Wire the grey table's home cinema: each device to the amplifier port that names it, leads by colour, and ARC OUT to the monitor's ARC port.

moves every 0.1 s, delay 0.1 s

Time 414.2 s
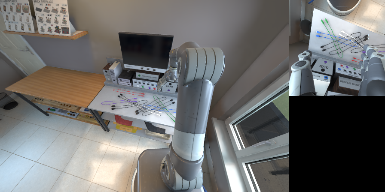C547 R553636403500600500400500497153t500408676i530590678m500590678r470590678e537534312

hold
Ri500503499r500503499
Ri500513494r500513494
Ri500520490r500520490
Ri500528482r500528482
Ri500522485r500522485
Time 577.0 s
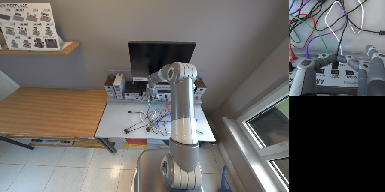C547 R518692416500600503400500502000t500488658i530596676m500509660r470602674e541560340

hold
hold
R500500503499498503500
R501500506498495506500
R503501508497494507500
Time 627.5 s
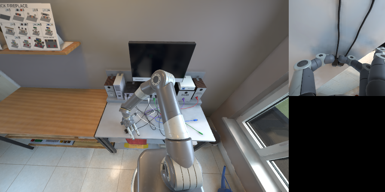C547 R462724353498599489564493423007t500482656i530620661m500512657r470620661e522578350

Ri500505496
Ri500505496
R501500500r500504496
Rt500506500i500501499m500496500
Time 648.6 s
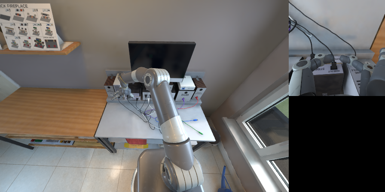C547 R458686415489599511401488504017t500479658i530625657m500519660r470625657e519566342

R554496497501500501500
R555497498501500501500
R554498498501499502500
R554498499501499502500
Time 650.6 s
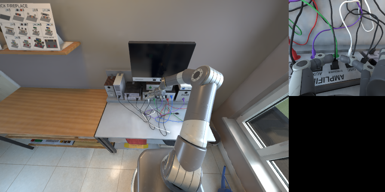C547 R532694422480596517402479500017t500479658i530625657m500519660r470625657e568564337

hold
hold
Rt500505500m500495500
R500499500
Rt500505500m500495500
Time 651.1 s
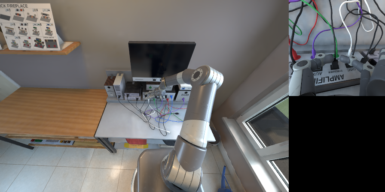C547 R532694421480596517402480500011t500482658i530625657m500516660r470625657e568564337

Rt500504500m500495500
Rt500498500m500495500
R500500501m500495500
R500500503m500495500
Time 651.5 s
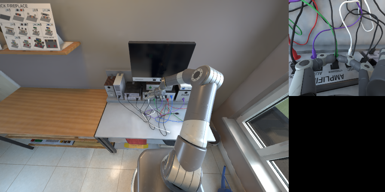C547 R532693422480596517402479500005t500482658i530625657m500510660r470625657e568564337

R501500505t500502499i500499501m500498499r500499501
R501500508t500504500i500500501m500498500r500499500
R501499510t500503500m500499500r500499500
R501498513501500500500i500499501m500497499r500499500
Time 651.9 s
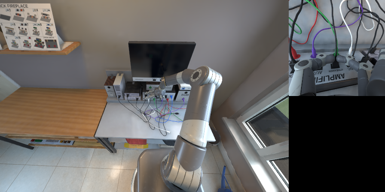C546 R532694424480597517402479500003t500483658i530625657m500509660r470623658e568566338

R501497517t500503498i500495504m500494497r500495504
R501497517i500491507r500494505
Ri500490508r500492506
Ri500493505r500492506
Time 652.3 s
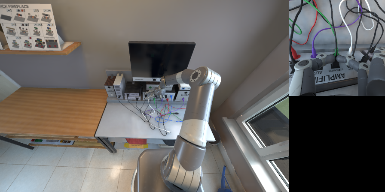C546 R532694425480597516402479501003t500483657i530612667m500509660r470618662e568566340

Ri500497502r500492505
R501498516t500502499m500495498r500495503
R501498513502499500500t500501500i500503498m500498500r500501499
R501499508501499500500t500499500i500505497m500501500r500505496
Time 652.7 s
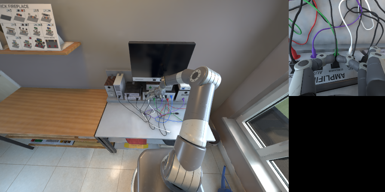C546 R532694424479596517402479502003t500483657i530606672m500508660r470611666e568566339

R500500504500499500500t500498500m500502500
R500500502499500500500t500496500m500504500
R500500501t500495500m500505500
R500499501m500505501r500501500
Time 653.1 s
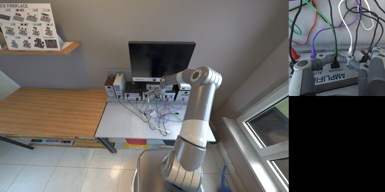C547 R532694423479597516402479502009t500480657i530611668m500512659r470616663e568566338

R502492497t500496501m500504501
R503483491t500494501i500502499m500505501r500501500
R503479478500506499500t500496501i500507494m500507500r500504497
R502481467499514499500t500500501i500508493r500505496
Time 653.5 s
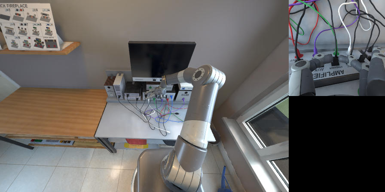C547 R533688418480597517402479506018t500475658i530612667m500517660r470617662e567559333

R504488458498522498500t500502500i500510492r500505496
R508497453497529497500i500510491
R509503453497531498500r500503498
R510505455497532498500i500505496
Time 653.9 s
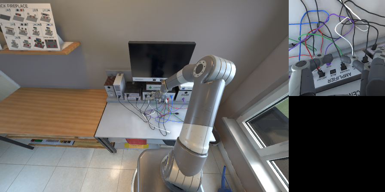C547 R536685399491598520412482544020t500477658i530619662m500520660r470623658e557543322

R511507456496532498500i500505496r500502499
R511508458496532498500
R511510459496532498500i500505496
R511511460496532499500
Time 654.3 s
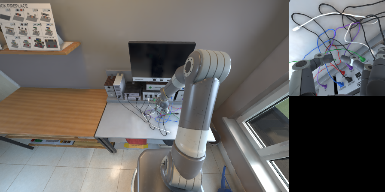C547 R541689380502599517444487582020t500477658i530623658m500521660r470625657e543537316

R512511460496532500500
R513512460496532500500
R513514460496532500500i500502498
R512515460496531501500
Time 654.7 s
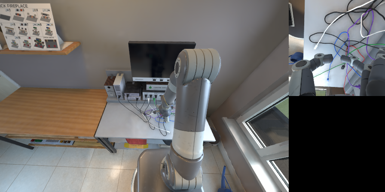C547 R546695361508599509491492599020t500477658i530623659m500521660r470625657e536536315

R512516463496530501500
R511517467497528501500i500503497
R507517477498521501500
R504515488498513501500
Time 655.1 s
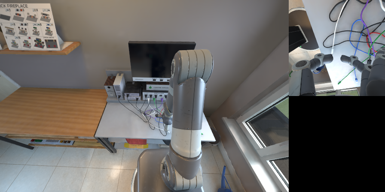C547 R551702347508600502532496595020t500477658i530623659m500521660r470625657e535539319

R502513496499506500500
R500511499500502500500
R499506500
hold
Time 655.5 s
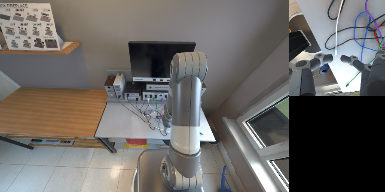C547 R551707346508600500538497593020t500477658i530623659m500521660r470625657e536542323

hold
hold
hold
R505510498
R509521496
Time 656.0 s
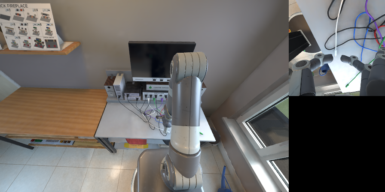C546 R552708346508600500537497593020t500477658i530623659m500521660r470625657e537543325

R512529496
R513531495
R508527496
R503521499
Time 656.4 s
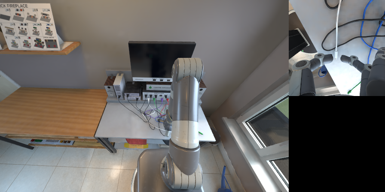C547 R556721344507600500537497593020t500477658i530622659m500521660r470625657e542554335

R498514501
R494508502
R492504503
R492503503
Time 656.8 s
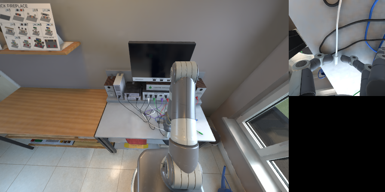C547 R554725345508600500537497593020t500477657i530622659m500521660r470625657e541558339

R494501502
hold
Rt500499501
Rt500503501i500502498m500496500
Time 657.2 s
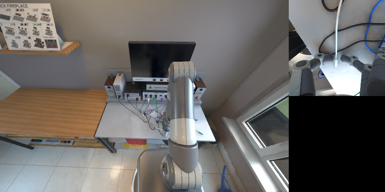C547 R553726345508600500537497593020t500478657i530623659m500521660r470625657e540558339

Rt500504501m500495500
hold
Rt500504501m500495500
R501501501m500495500
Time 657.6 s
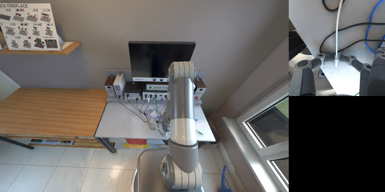C547 R553726345507600500537497593012t500481657i530622660m500516660r470625657e540558339

Rt500503500m500495500
Rt500498500m500495500
Rm500495500
Rm500495500
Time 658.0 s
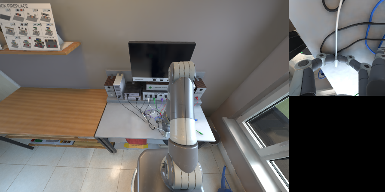C547 R553726345507600500537497593006t500481657i530622660m500510660r470625657e540558339

Rt500505498i500502498m500494496r500499501
Rt500510496i500498501m500487491r500495504
Rt500515493i500494505m500481486r500491507
Ri500492506r500492507
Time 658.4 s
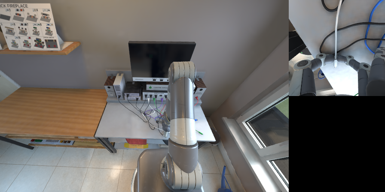C547 R553725345508600500537497593005t500482657i530619662m500509660r470620661e540558339

Ri500492506m500480486r500492506
Ri500492506r500492506
Rt500515492i500493505m500479486r500492506
Ri500493505r500492505
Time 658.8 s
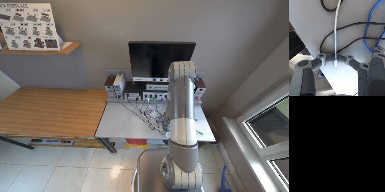C547 R553725346508600502537495593004t500482658i530615665m500510660r470611668e540558339

hold
Rr500498501
R500502498r500496502
R500496499i500494504r500495503
R501490498
